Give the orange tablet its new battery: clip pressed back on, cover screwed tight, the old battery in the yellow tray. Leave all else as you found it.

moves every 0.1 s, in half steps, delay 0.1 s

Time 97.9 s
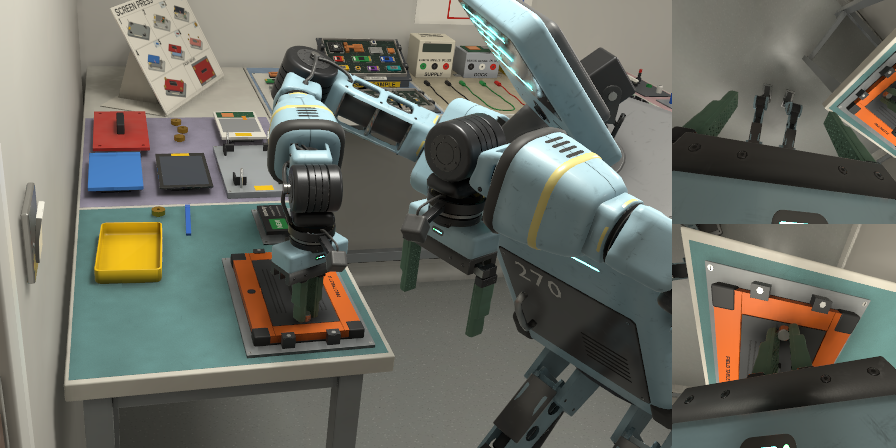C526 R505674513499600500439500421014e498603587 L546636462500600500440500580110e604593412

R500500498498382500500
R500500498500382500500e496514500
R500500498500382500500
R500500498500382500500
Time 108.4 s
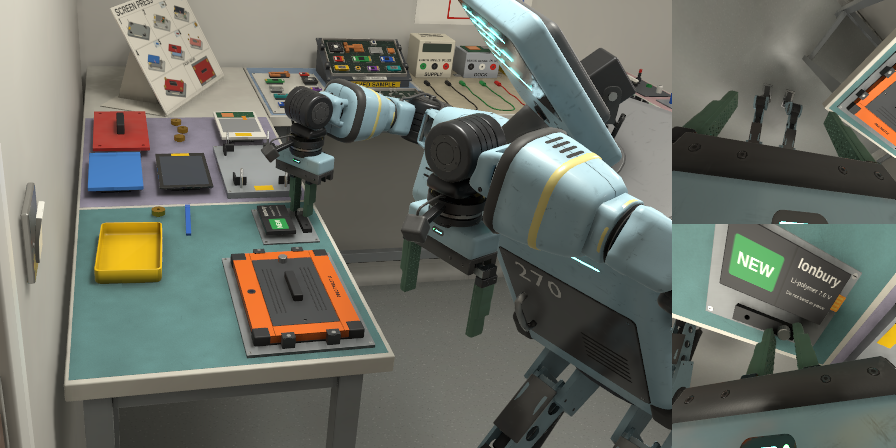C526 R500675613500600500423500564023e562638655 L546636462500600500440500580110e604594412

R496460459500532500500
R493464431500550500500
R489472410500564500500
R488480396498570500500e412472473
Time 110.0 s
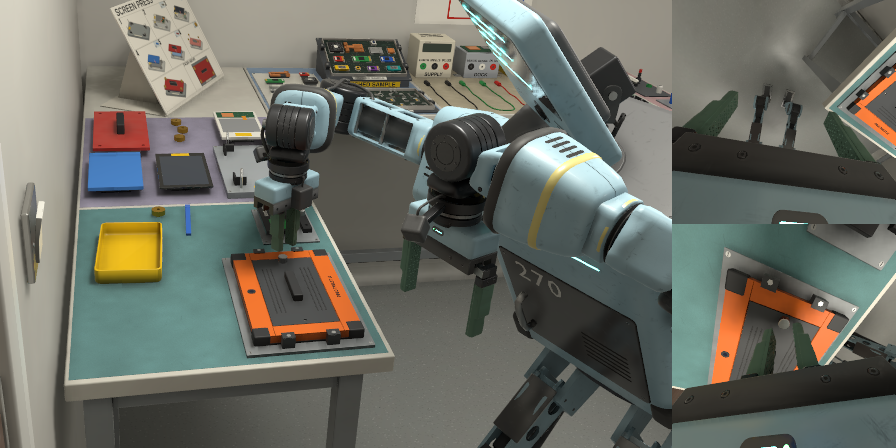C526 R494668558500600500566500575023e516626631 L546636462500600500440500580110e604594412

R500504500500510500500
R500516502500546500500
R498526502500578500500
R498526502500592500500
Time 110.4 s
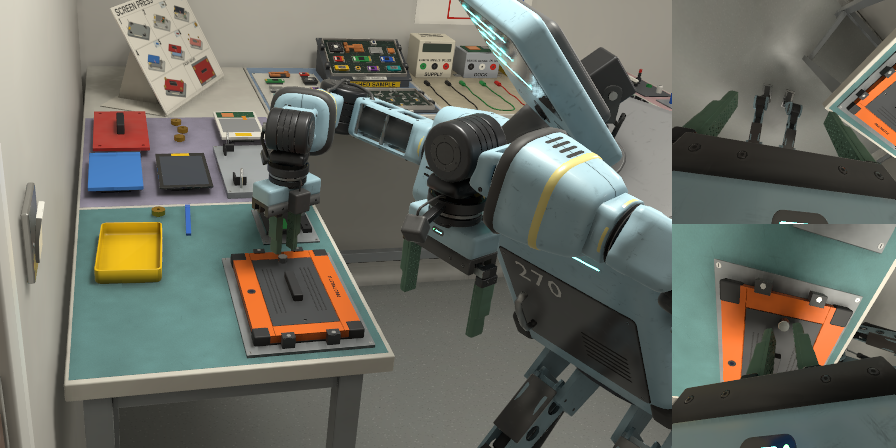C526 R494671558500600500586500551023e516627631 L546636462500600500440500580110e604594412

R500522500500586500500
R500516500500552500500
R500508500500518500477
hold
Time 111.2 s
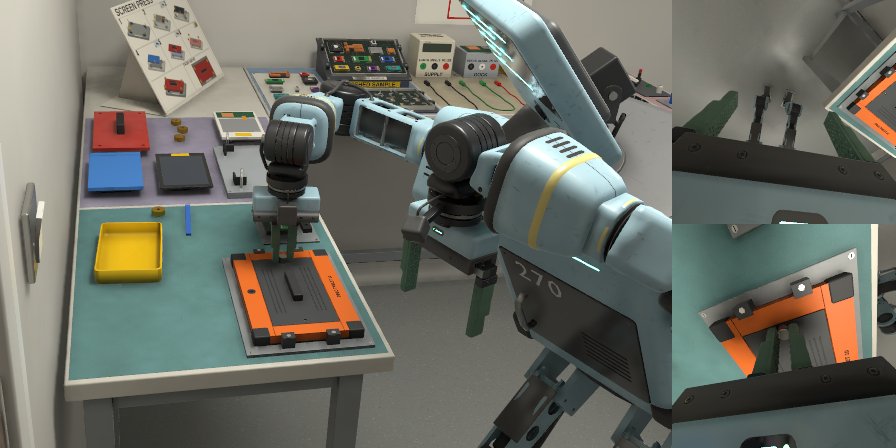C526 R494674558500600500599500515014e516627631 L546636462500600500440500580110e604594412

R500502500500408502500
R500502500500390502500
R500502500500386500500
R498502500500386500500
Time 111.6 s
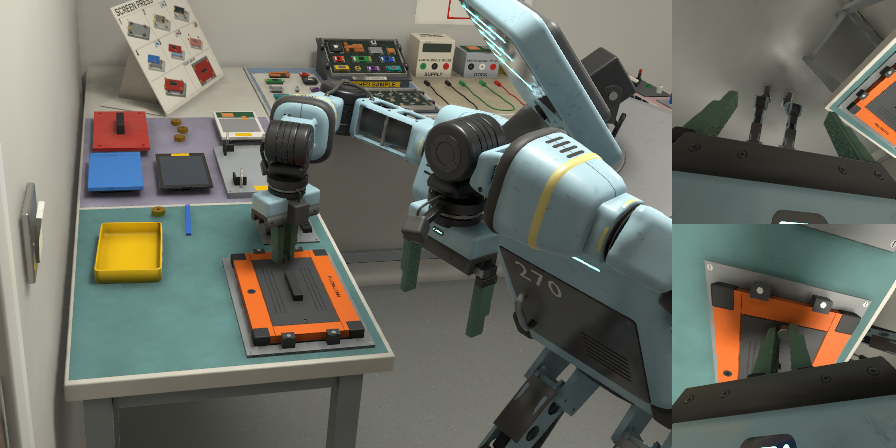C526 R494674558500600500561500579014e516627631 L546636462500600500440500580110e604594412

R498502500500386500500
R498502500500386502500
R498502500500388502500
R498502500500388500500
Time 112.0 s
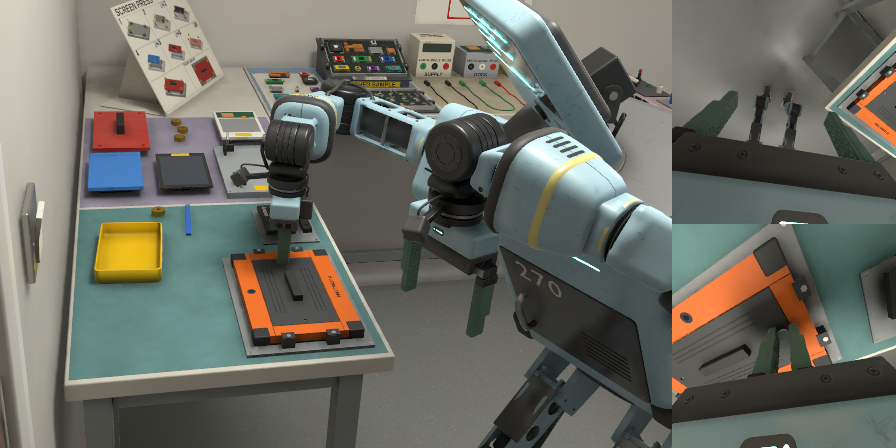C526 R494674558500600500481500598014e517626631 L546636462500600500440500580110e604594412

R498502500500386500500
R498502498500386500500
R498502498500388500500
R498502498500388500500
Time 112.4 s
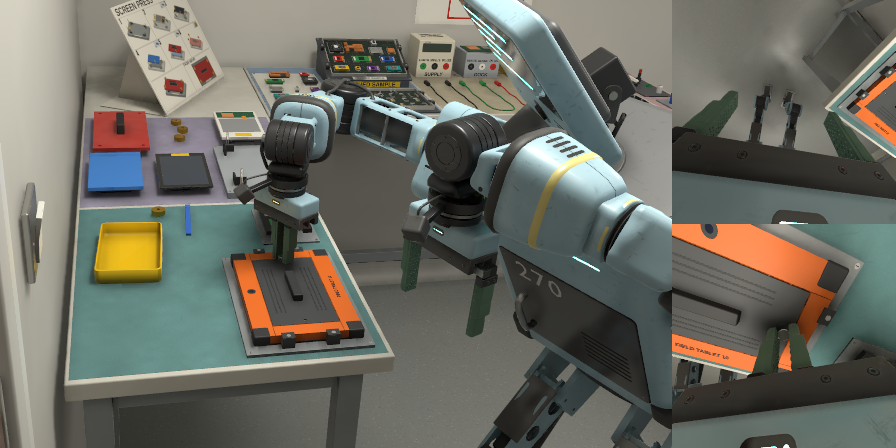C526 R494674558500600500414500550014e517626631 L546636462500600500440500580110e604594412

R498502498500386502500
R498502498500386502500e500508500 Le500498500
R500502498500386500500
R500502498500382500500
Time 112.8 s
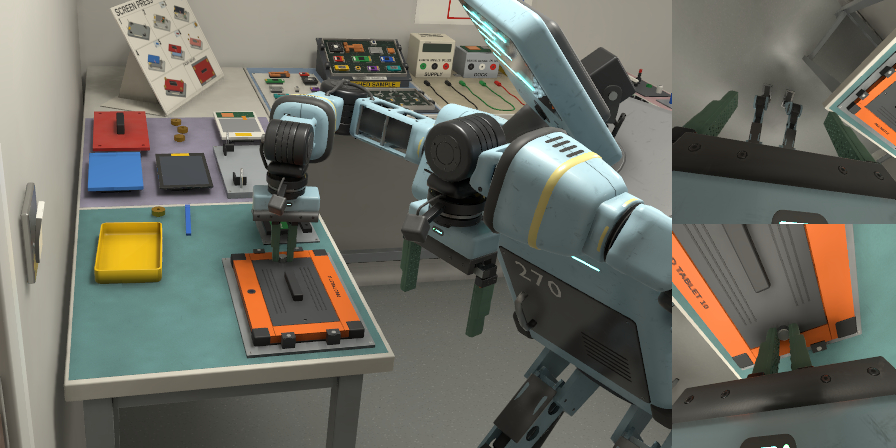C526 R493674558500600500405500469014e516627631 L546636462500600500440500580110e604593412

R500502498500386500500
R500502498500388500500
R500502498500386500500
R500502498500386500500
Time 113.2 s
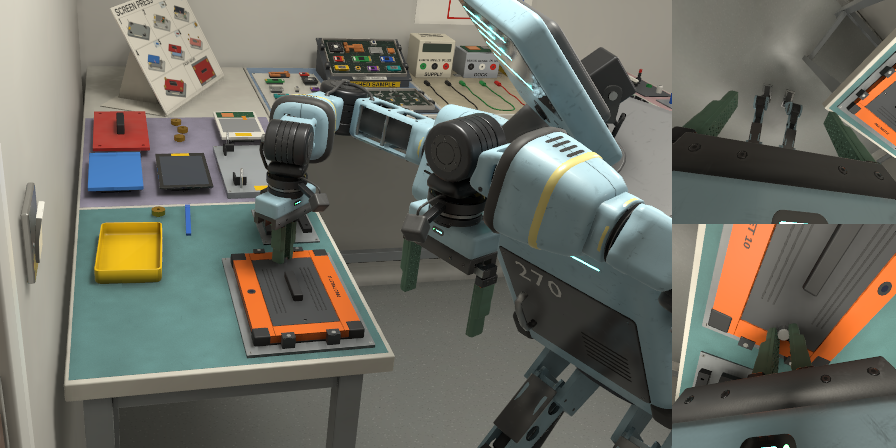C526 R493674558500600500472500404014e516627631 L546636462500600500440500580110e604593412

R500502498500386500500
R500502498500386500500
R500502498500388500500
R500502500500388500500
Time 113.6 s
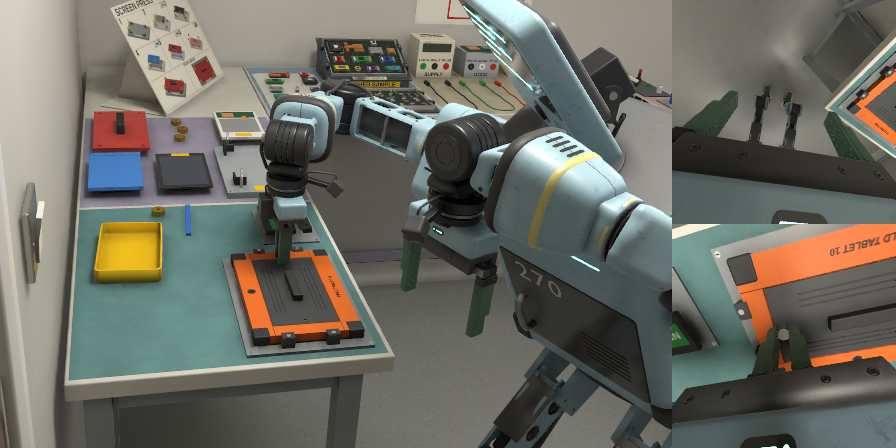C526 R493674558500600500545500411014e516626631 L546636462500600500440500580110e604593412

R500502500500398500500
R500502500500440500500
R500502500500480500500
hold
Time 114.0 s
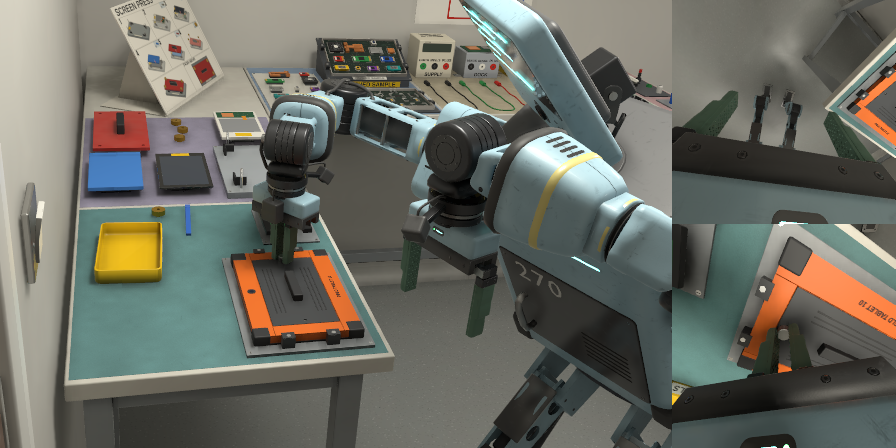C526 R493674558500600500581500442014e516626631 L546636462500600500440500580110e604593412

hold
R500502500500548500510
R500502500500596500506
R500500500500612500500
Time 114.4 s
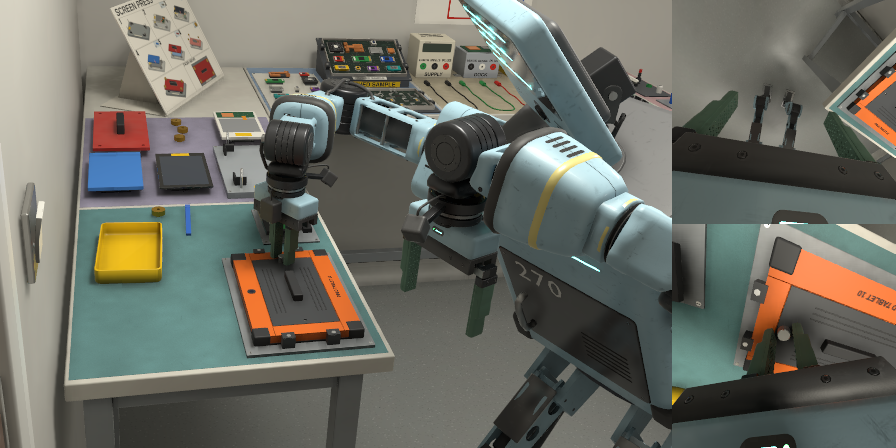C526 R493675558500600500556500417020e516626631 L546636462500600500440500580110e604593412

R500498500500614500500
R500500500500614500500
R500500500500612500500
R500500500500612500500
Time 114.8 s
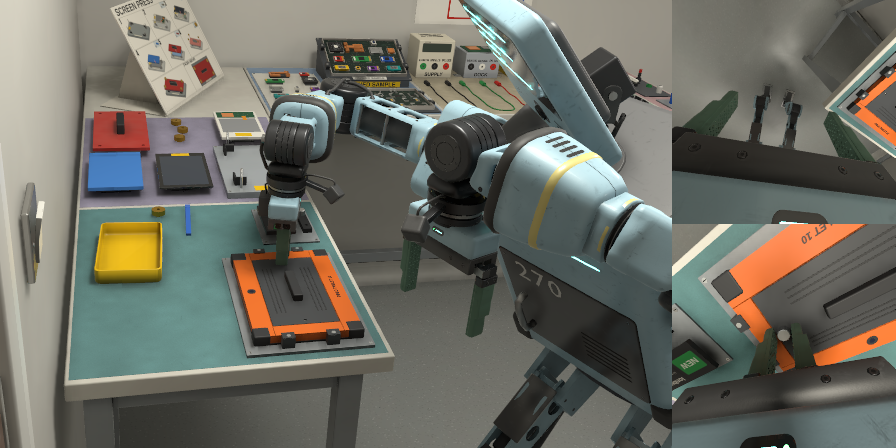C526 R493674558500600500474500403020e516626631 L546636462500600500440500580110e604593412

R500500500500612500500
R500500500500612500500
R500500500500612500500
R500500500500612500500
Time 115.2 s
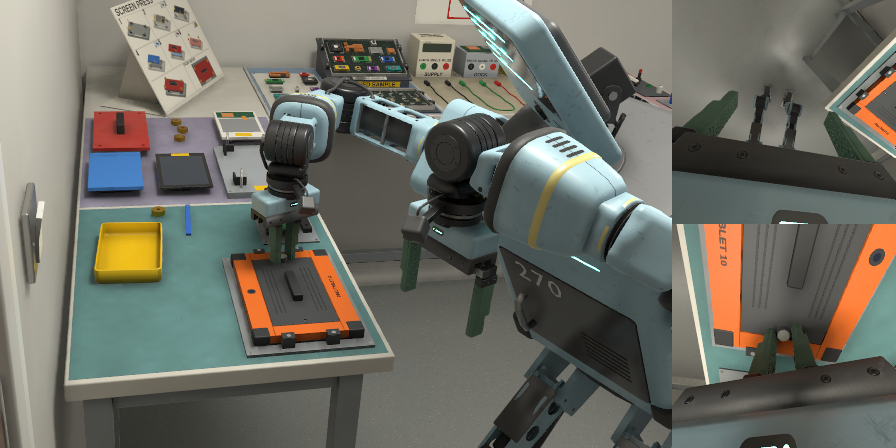C526 R493674558500600500410500456020e516625631 L546636462500600500440500580110e604593412

R500500500500612500500
R500500498498612500500
R500500498498612500500e500508500 Le500498500
R500500500500614500500
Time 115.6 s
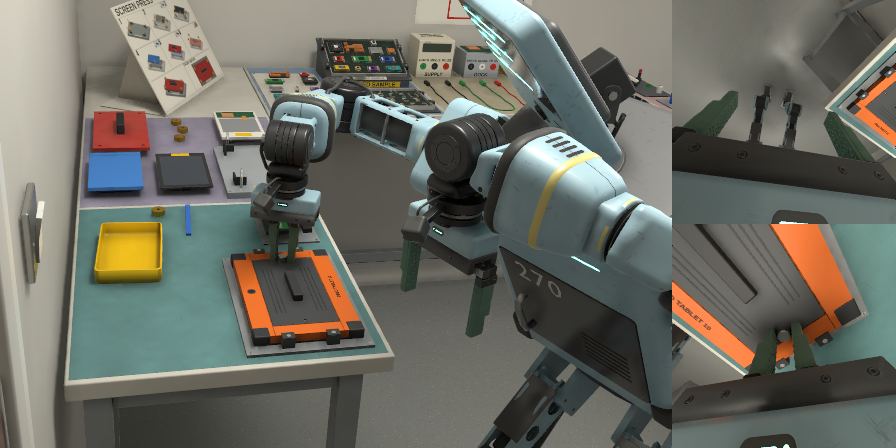C526 R493674558500600500407500537020e516626631 L546636462500600500440500580110e604593412

R500502502500616500500
R500498500500614500500
R500500500500612500500
R500500500500612500500
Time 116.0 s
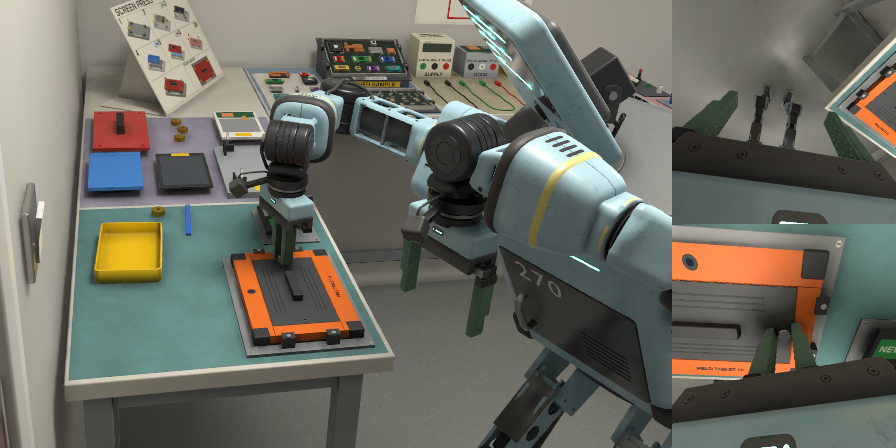C526 R493674558500600500469499595020e516626631 L546636462500600500440500580110e604593412

R500500500498612500500
R500500500498612500500
R500500500500612500500
R500500500500612500500
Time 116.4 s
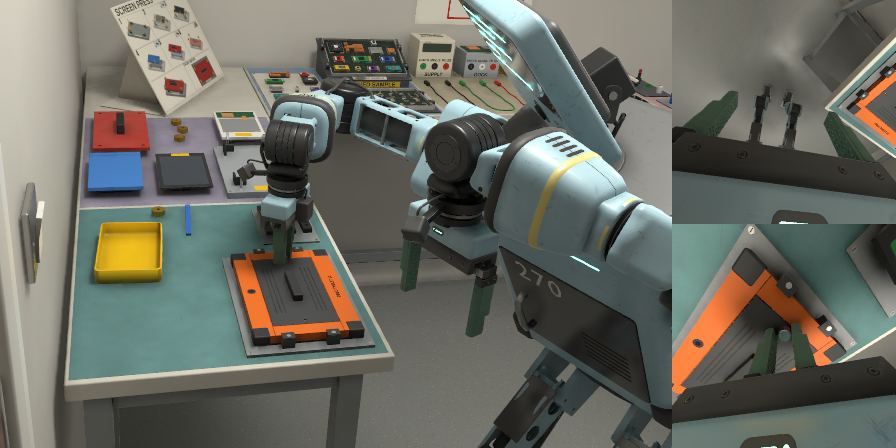C526 R493674558500600500551500586020e516626631 L546636462500600500440500580110e604593412

R500500500500612500500
R500500500498606500491
R500500500500536500500
R500500500500446500500
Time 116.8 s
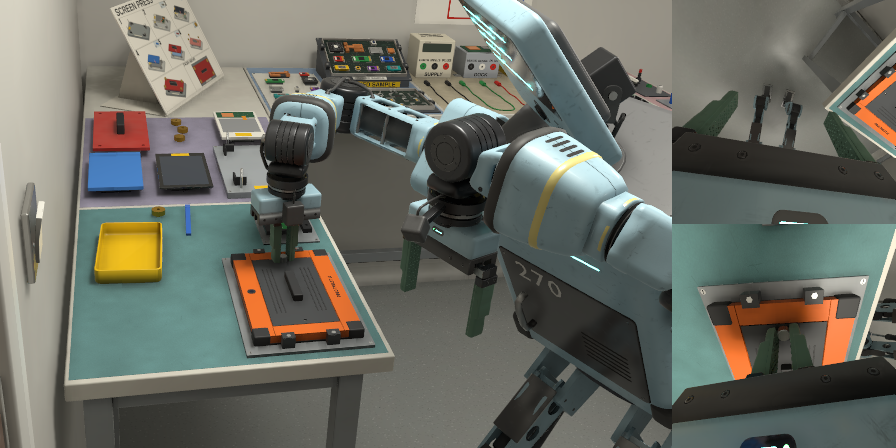C526 R494674558500600500591500540015e516625631 L546636462500600500440500580110e604593412

R500500500500400500500
R500500500500388500495
R500500500500388500504e498506500
R500500500500388500500
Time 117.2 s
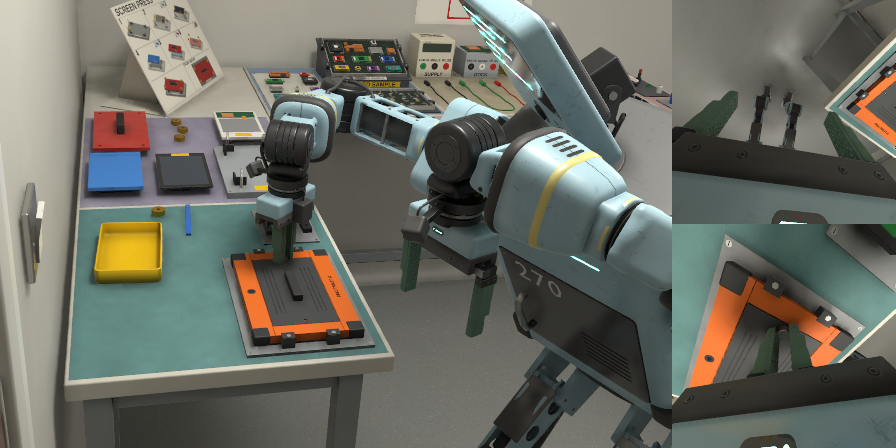C526 R494674558500600500535500594015e517626631 L546636462500600500440500580110e604593412

R500500500500388500500
R500500500500388500500
R500500500500386500500
R500500500500386500500
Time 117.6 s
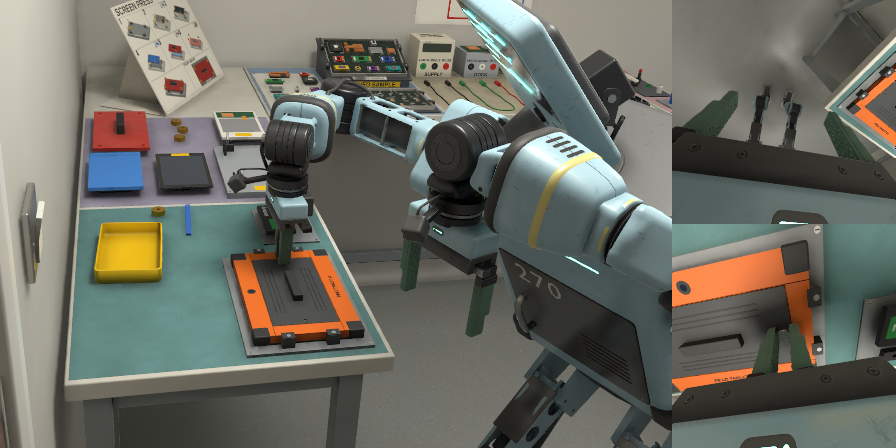C526 R494674558500600500451500587015e517626631 L546636462499600500440500580110e604594412

R500500498500388500500
R500500498500388500500
R500500500500388502500
R500500500500388502500
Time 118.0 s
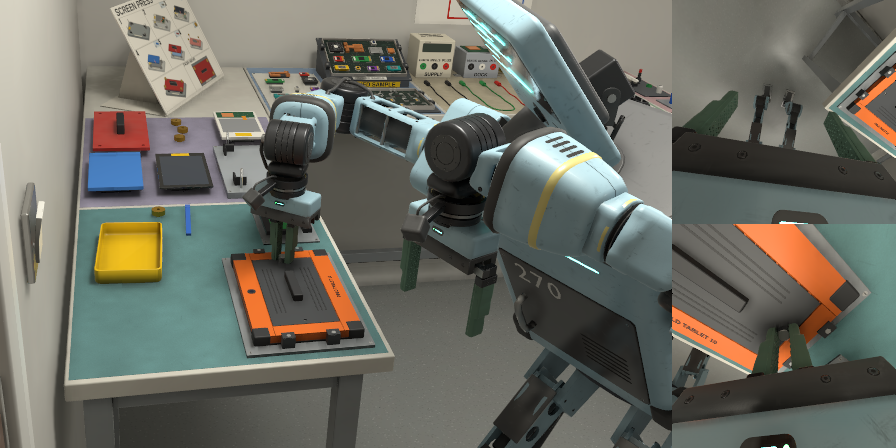C526 R494674558500600500402500521015e517626632 L546636462500600500440500580110e604594412

R500500500502388500500
R500500498502388500500
R500500498500388500500
R500500498500386500500
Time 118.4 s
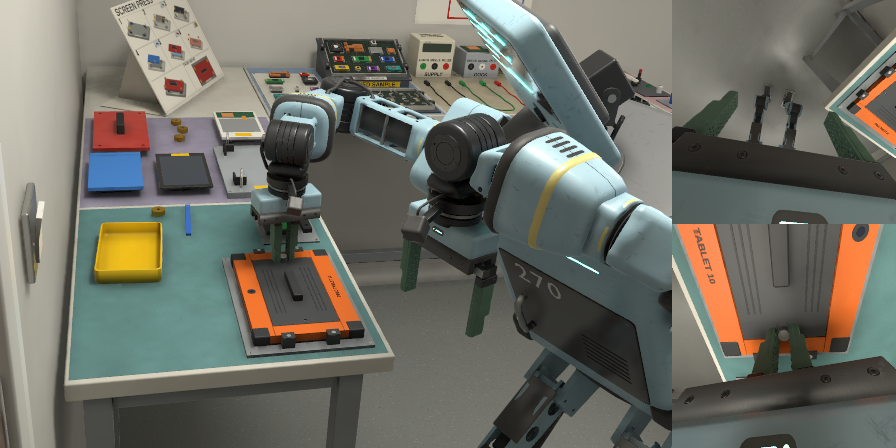C526 R494674558500600500420500440015e517625631 L546636462500600500440500580110e604594412

R500500500500386500500e500508500 Le500500498
R500500500500388500500
R500500500500384500500
R500500498500386500500
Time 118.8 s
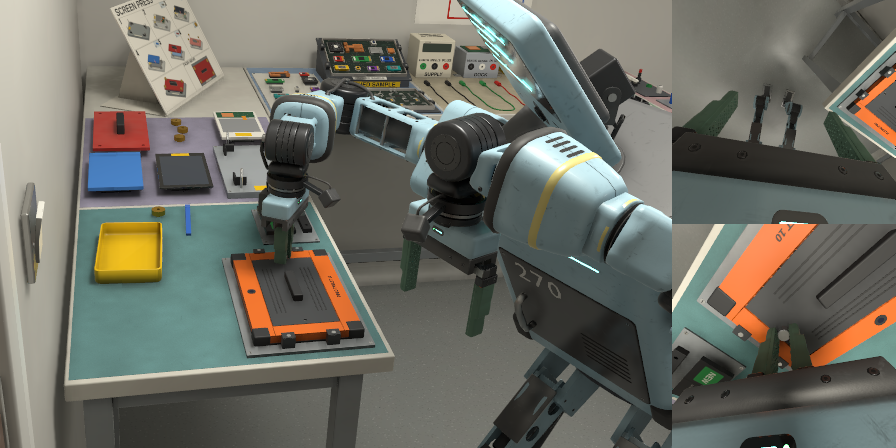C526 R494674558500600500493500400015e517626631 L546636462500600500440500580110e604594412

R500500498500388500500
R500500500500386500500
R500500500500388500500
R500500500500418500500
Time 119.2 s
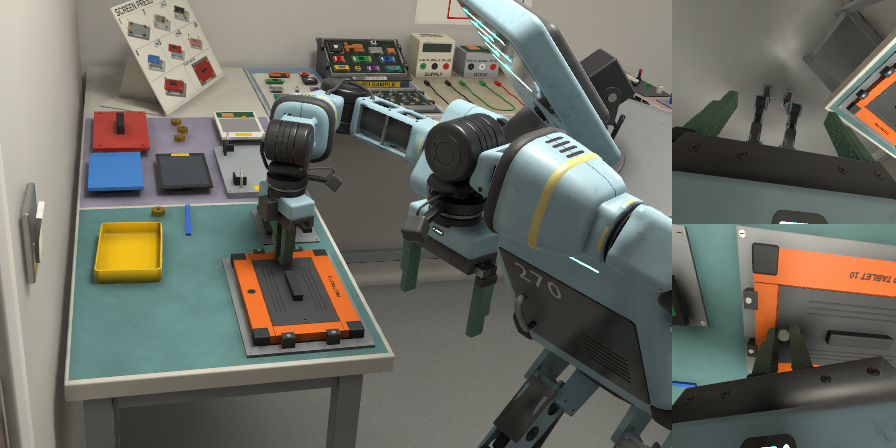C526 R494674558500600500570500429015e517626631 L546636462500600500440500580110e604594412

R500500500500462500500
hold
hold
R500500500500548500510
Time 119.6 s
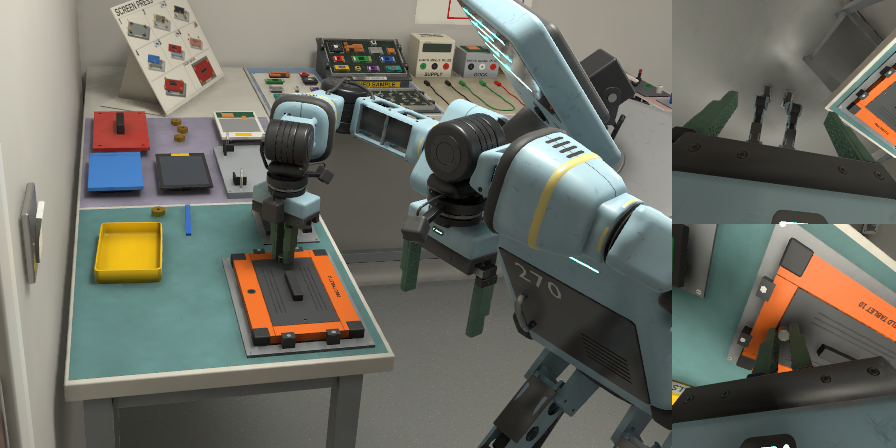C526 R494674558500600500581500442015e517626631 L546636462500600500440500580110e604594412

R500500500500596500505
R500500500500612500500
R500500498500612500500
R500500500500612500500
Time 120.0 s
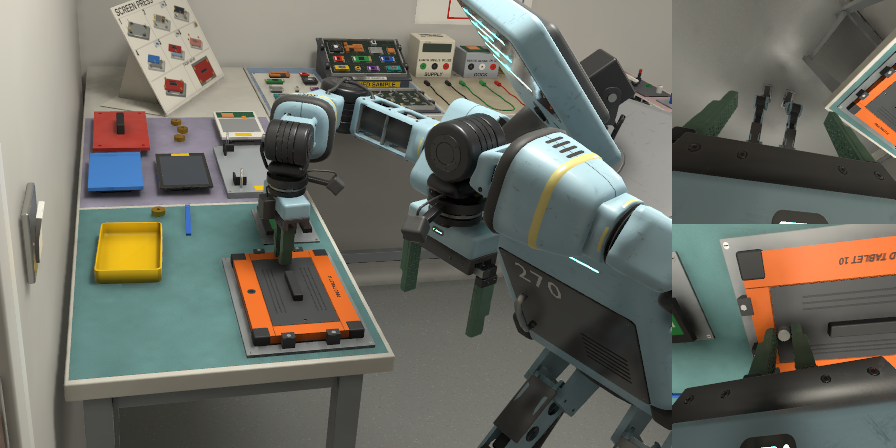C526 R494674558500600500517500401020e517625631 L546636462500600500440500580110e604594412

R500500500500612500500
R500500500500612500500
R500500500500612500500
R500500500500612500500
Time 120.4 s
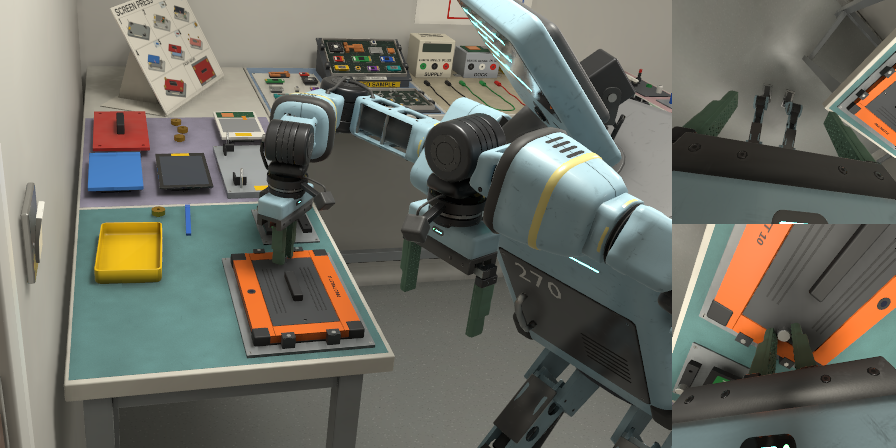C526 R494674558500600500437500423020e517625631 L546636462500600500440500580110e604594412

R500500500500612500500
R500500500500612500500
R500500500500614500500
R500500500498614500500
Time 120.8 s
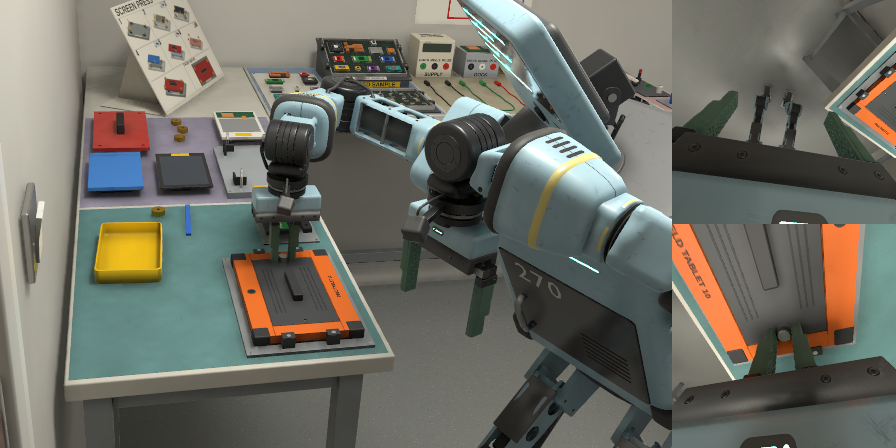C526 R494674558500600500400500497020e516625631 L546636462500600500440500580110e604594412

R500500500498612500500e500506502
R500500500500612500500
R500500500500612500500
R500498500500612500500
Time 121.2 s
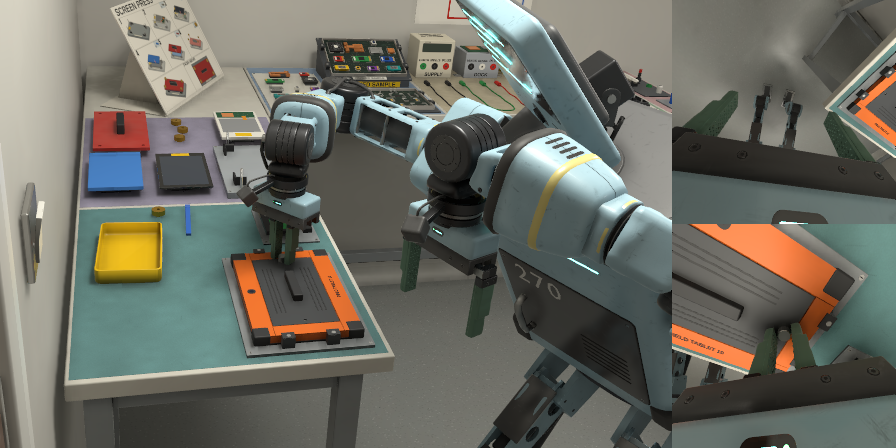C526 R494674558499600500432500574020e517625631 L546636462500600500440500580110e604594412

R500500500500612500500
R498500500500612500500
R500500500498612500500
R500500500498612500500
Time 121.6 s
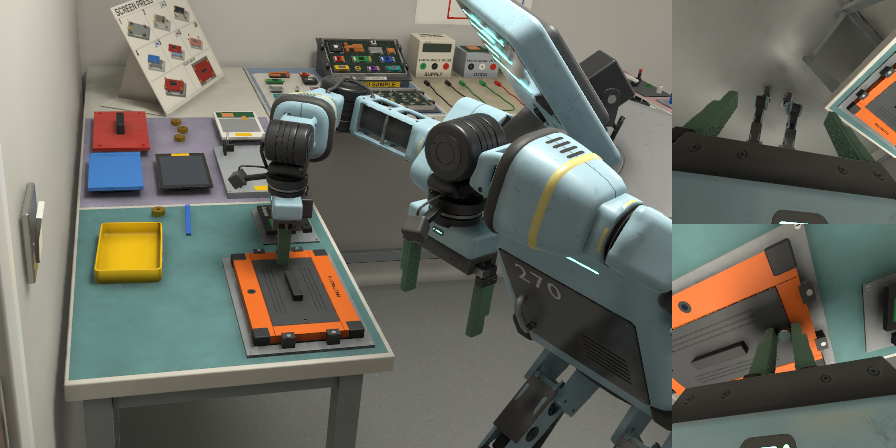C526 R493674558500600500511500599020e517625631 L546636462500600500440500580110e604594412

R500500500500612500500
R500500500500612500500
R500500500500612500500e500508500 Le500500498
R500500500500606500491
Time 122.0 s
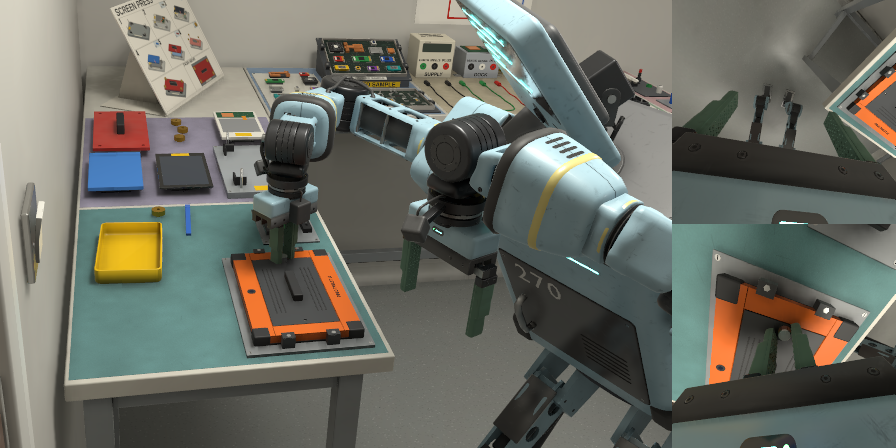C526 R493674558500600500581500559020e516625631 L546636462500600500440500580110e604594412

R500502500500542500500
R500500500500450500500
R500500500500400500500
R500500500500388500495
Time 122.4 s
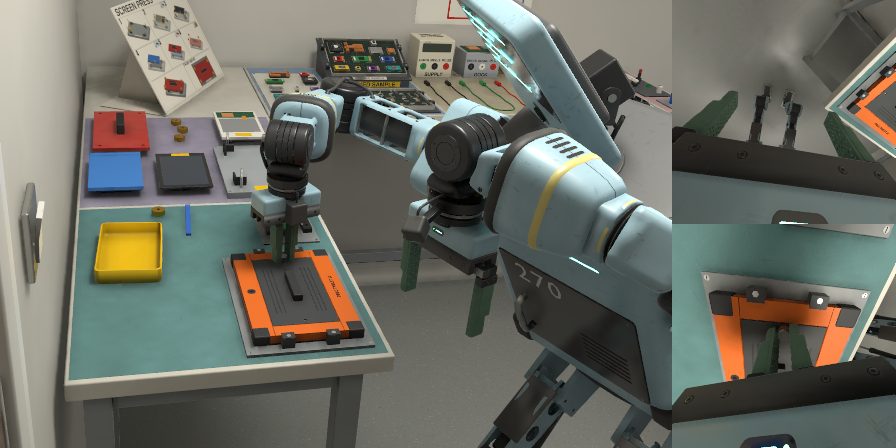C526 R494674558500600501563500578015e516625631 L546636462500600500440500580110e604594412

R500500500500386500504
R500500500500386500500
R500500500500388500500
R498500500500388500500
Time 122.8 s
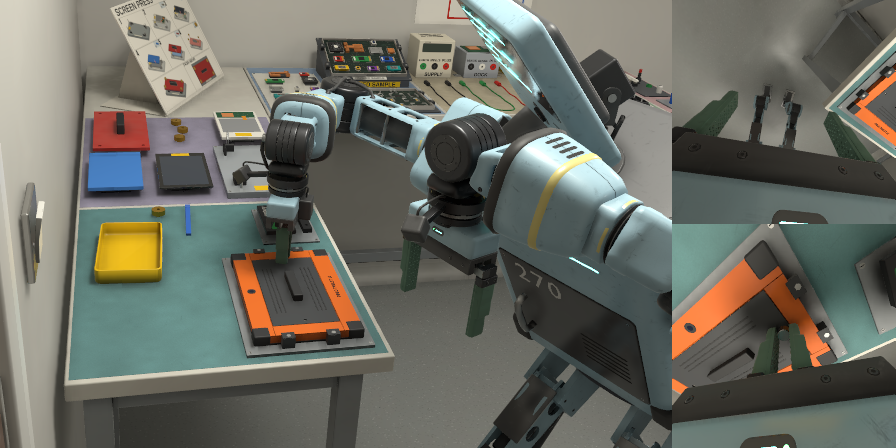C526 R494674558500600500492500600015e517625631 L546636462500600500440500580110e604594412

R498500500500388500500
R498500500500388500500
R500500498500388500500
R500500498500388500500
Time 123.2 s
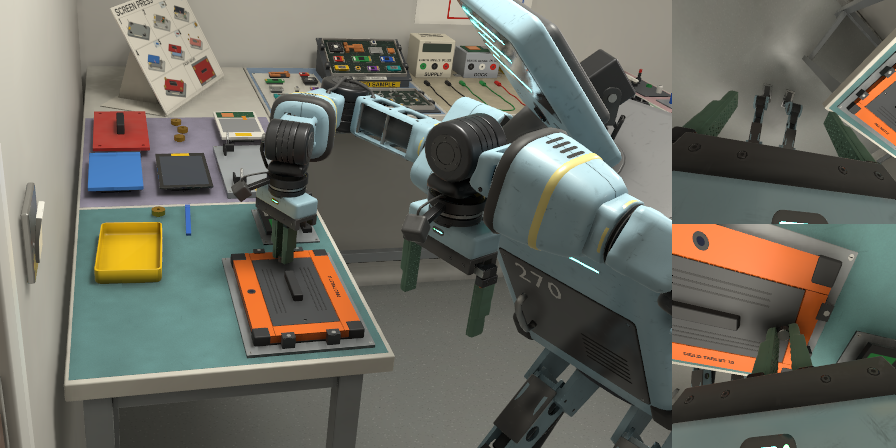C526 R494674558500600500420500560015e517625631 L546636462500600500440500580110e604594412

R500500498500386500500
R500500498500388500500
R500500498500388500500
R500500498500386502500e498506500
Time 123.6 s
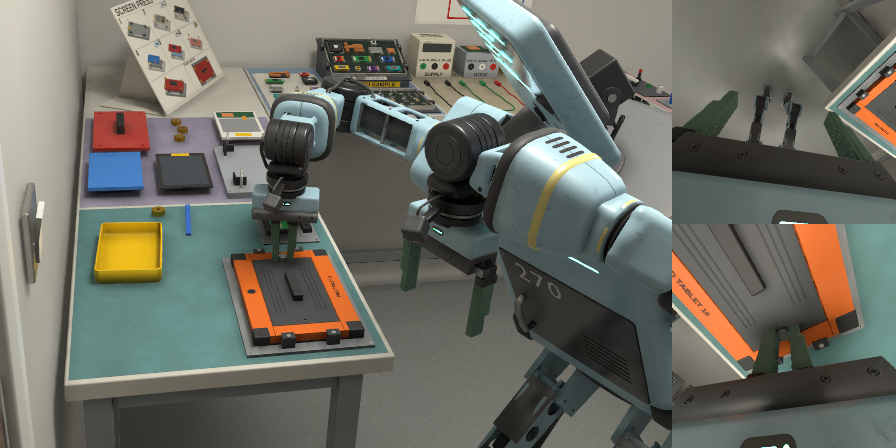C526 R494674558500600500402500479015e517625631 L546636462500600500440500580110e604594412

R500502498500386502500
R500502498500388500500
R500502498500388500500
R500502498500388500500
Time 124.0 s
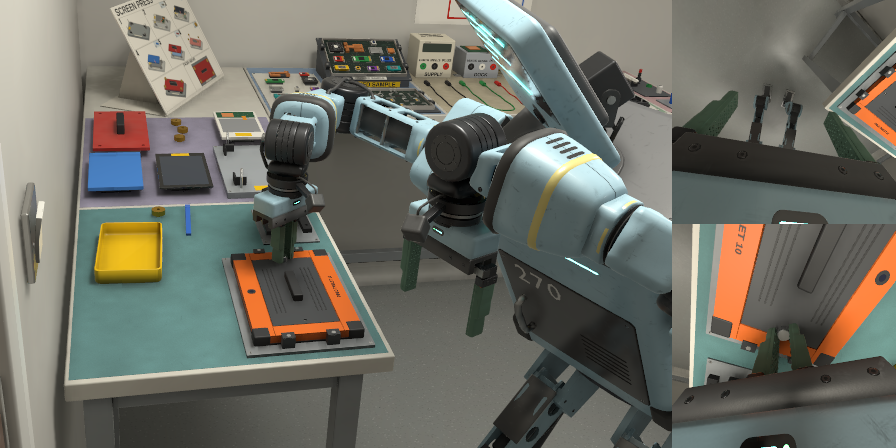C526 R494674558500600500452500412015e517625631 L546636462500600500440500580110e604594412

R500502498500388500500
R500502498500388500500
R500502500500386500500
R500502500500386500500
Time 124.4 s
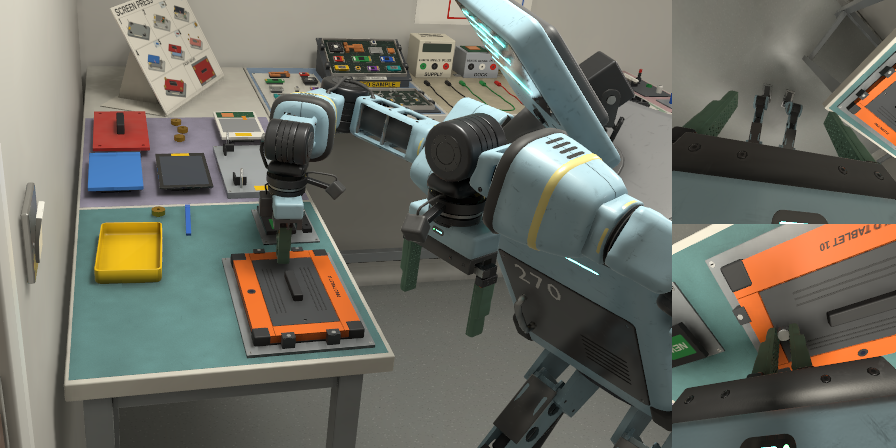C526 R494674558500600500535500406015e517625631 L546636462500600500440500580110e604594412

R500502500500388500500
R500502500500418500500
R500502500500464500500
R500502500500492500500
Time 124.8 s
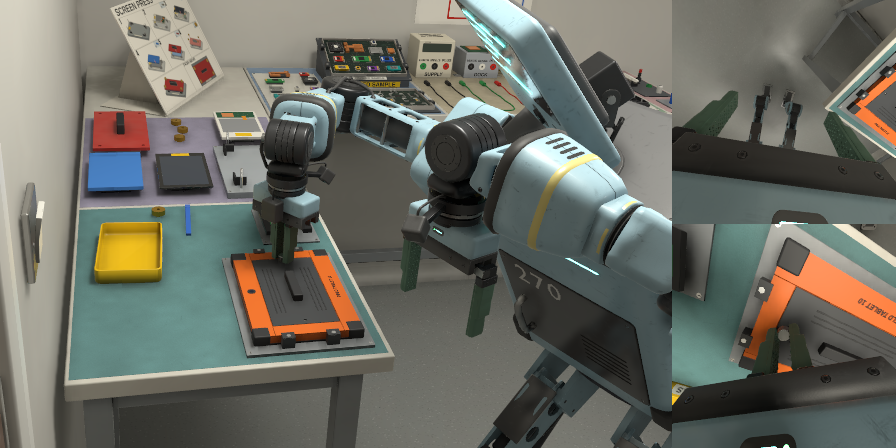C526 R494674558500600500581500441015e517625631 L546636462500600500440500580110e604594412

hold
R500502500500500500510
R500502500500530500505
R500502500500576500500
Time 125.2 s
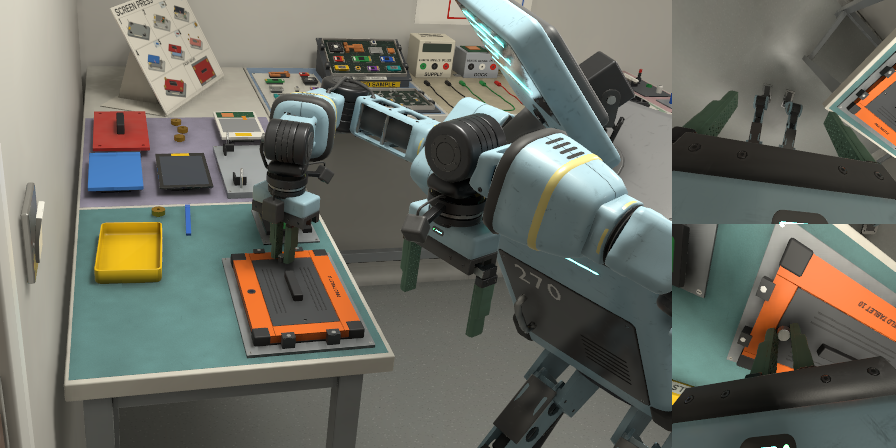C526 R494674558500600500576500435025e517625631 L546636462500600500440500580110e604594412

R500500500500604500500
R500498500500612500500
R500498500500612500500
R500500500500612500500
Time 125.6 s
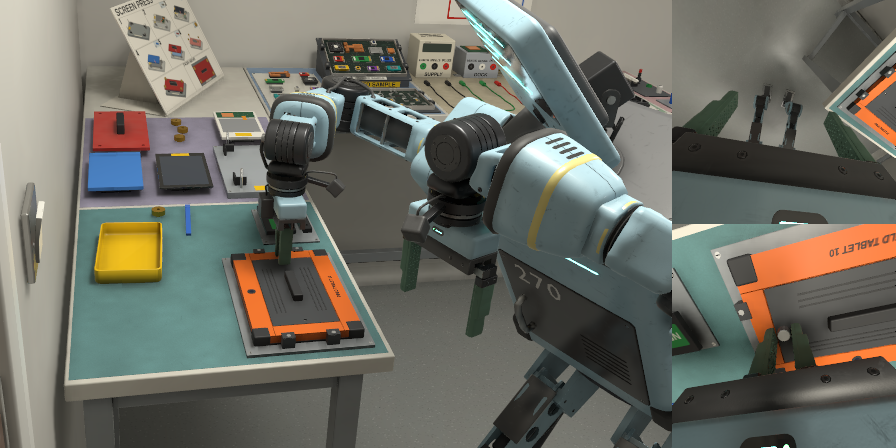C526 R494674558500600500504500400020e517625631 L546636462500600500440500580110e604594412

R500500500500612500500
R500498500500612500500
R500500500500612500500
R500500500500612500500
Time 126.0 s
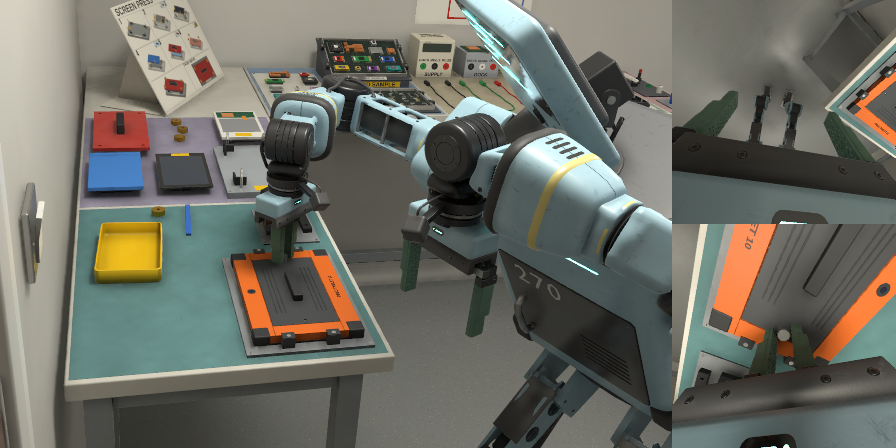C526 R494674558500600500427500431020e517624631 L546636462500600500440500580110e604594412

R500500500500614500500
R500500500500614500500
R500500500500612500500
R500500500498612500500e498506500
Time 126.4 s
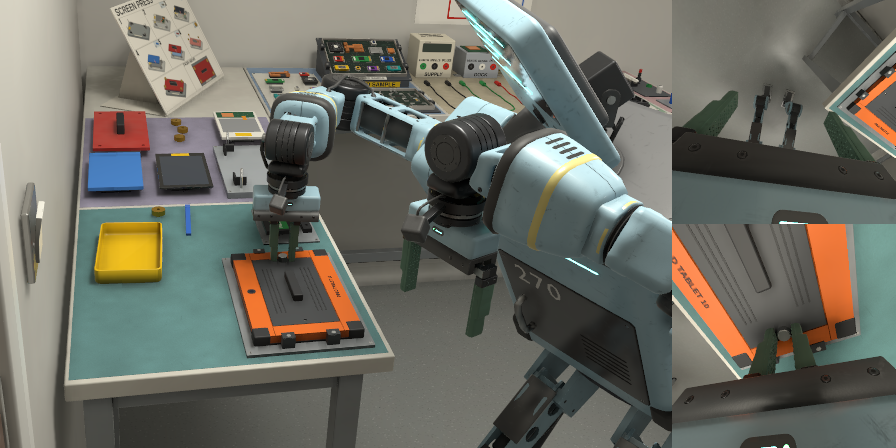C526 R493674558499600500401499510020e517624631 L546636462500600500440500580110e604594412

R500500500498612500500
R500502500500612500500
R500500500500612500500
R500500500500612500500
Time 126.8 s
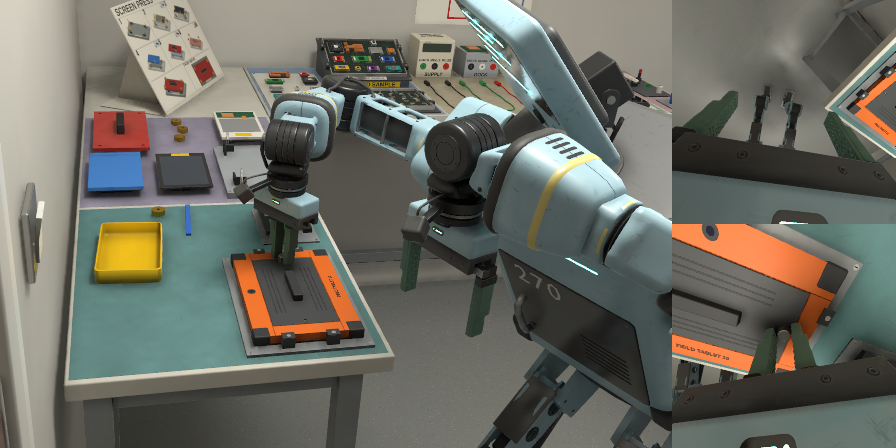C526 R493674558499600500442499582020e517624631 L546636462500600500440500580110e604594412

R500500500498612500500
R500500500498612500500
R500500500500612500500
R500500500500612500500
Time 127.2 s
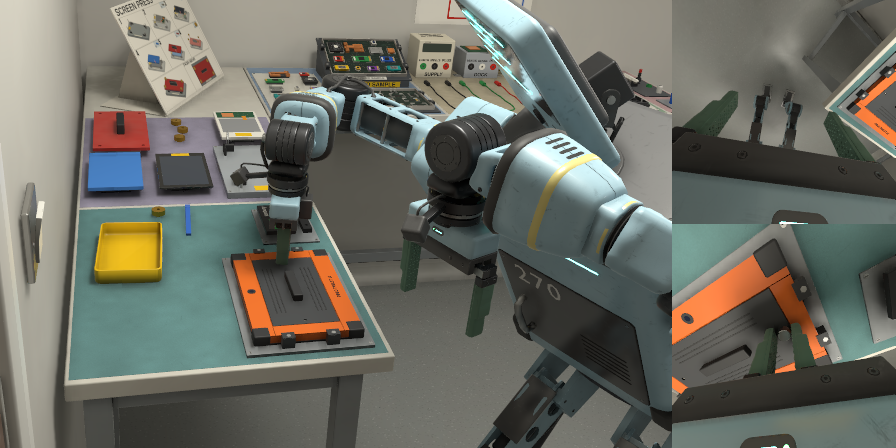C526 R493674558499600500523500597020e517624631 L546636462500600500440500580110e604594412

R500500500498614500500
R500500500498614500500e498506500
R500500500500612500500
R500500500500568500491
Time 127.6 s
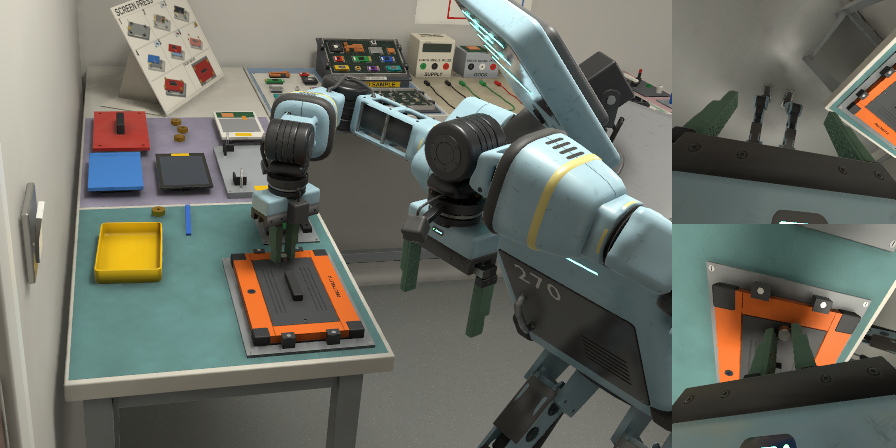C526 R494674558500600500589500546020e517624631 L546636462500600500440500580110e604594412

R500498500500480500500
R500500500500414500500
R500500500500390500500
R500500500500386500495
